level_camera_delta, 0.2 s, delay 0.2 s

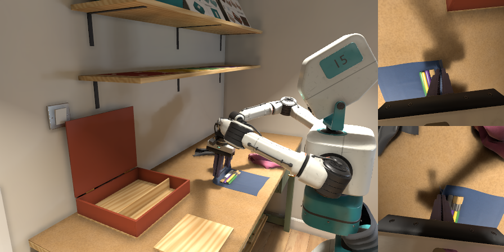R 200 557 1352, -14 99 5, 86 15 -49, 2. L 131 556 1231, -12 99 10, -85 -15 50, 6. Base. Camera 596, 0 25 97, 100 1 0

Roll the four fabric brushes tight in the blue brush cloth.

R502498500501500502498 L502498499501500501501 B500500500
